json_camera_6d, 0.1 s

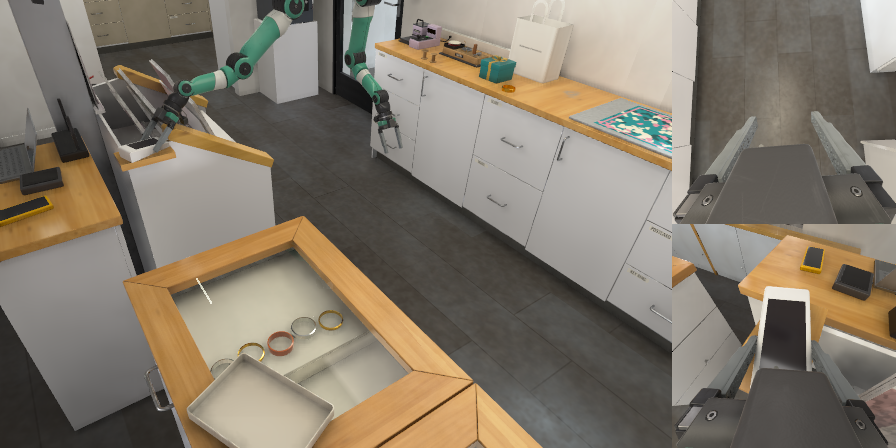R -674 -285 1691, -47 87 -12, -80 -36 48, 75. L 273 -359 2225, 27 94 21, -81 34 -47, 80. Base. Camera 1817, 1 -80 -59
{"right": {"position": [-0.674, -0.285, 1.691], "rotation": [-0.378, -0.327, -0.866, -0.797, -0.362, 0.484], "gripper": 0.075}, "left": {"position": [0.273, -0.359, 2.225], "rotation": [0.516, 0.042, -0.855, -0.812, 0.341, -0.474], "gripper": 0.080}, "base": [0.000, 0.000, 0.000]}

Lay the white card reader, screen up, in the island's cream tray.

{"right": {"position": [-0.674, -0.286, 1.690], "rotation": [-0.378, -0.326, -0.867, -0.797, -0.363, 0.484], "gripper": 0.065}, "left": {"position": [0.273, -0.359, 2.225], "rotation": [0.516, 0.042, -0.855, -0.812, 0.341, -0.473], "gripper": 0.080}, "base": [0.000, 0.000, 0.000]}
